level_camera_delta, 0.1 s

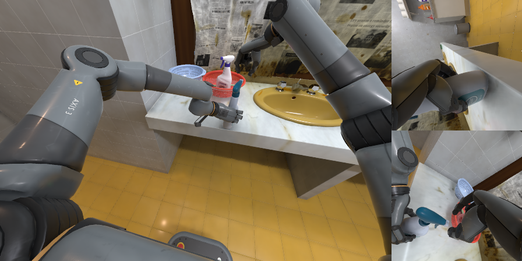R 208 222 564, 9 99 15, -74 -3 67, 18, tips 17 22 123, 26 70 125, 6 44 75, -13 40 67. L 181 434 525, 44 53 72, -85 0 52, 47, tips 17 -13 124, 26 -76 125, 6 -76 125, -15 -75 121. Camera 502, 0 72 69, 100 0 0

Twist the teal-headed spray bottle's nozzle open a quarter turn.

R498515504500499500501t500500501i500500500m500500500r500500500 L500500500500500500485t502478496i499513498m500507498r500503499
